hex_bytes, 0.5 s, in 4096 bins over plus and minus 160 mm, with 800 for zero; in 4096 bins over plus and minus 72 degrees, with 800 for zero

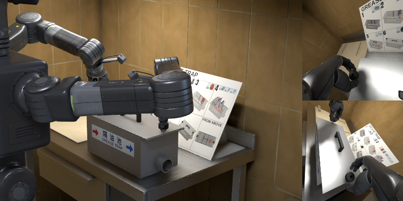R 42 533 1532, 0 100 0, 7 0 100, 42, tips 15 18 124, 24 75 125, 6 76 126, -10 40 66, -21 39 60. L -175 535 1785, 0 100 0, -8 0 -100, 24, tips 15 -27 124, 24 -66 125, 6 -67 125, -10 -43 56, -22 -42 51. Base. Camera 723, 0 29 96, 100 -1 0

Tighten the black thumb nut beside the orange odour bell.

8007FA8838008008008F580080080080080080080080080080080080080080080080280589A800800800E5E800800800800800800800800800800800800800800800800800800
